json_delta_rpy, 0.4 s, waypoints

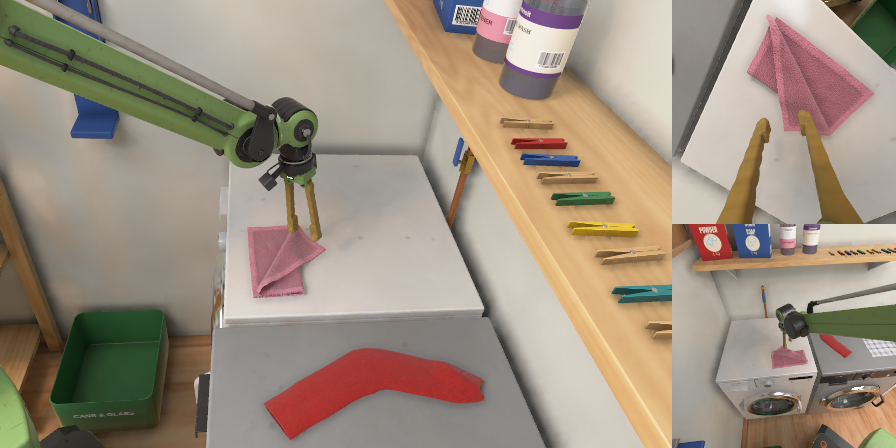R 719 -251 941, 6 -14 -99, -7 99 -14, 44. Camera 29 -779 1690, 64 42 -64, 61 -79 10

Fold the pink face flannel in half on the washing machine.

{"arm": {"position": {"x": 51.0, "y": -4.3, "z": 2.1}, "rotation": {"roll": 7.9, "pitch": 3.6, "yaw": -11.4}}}
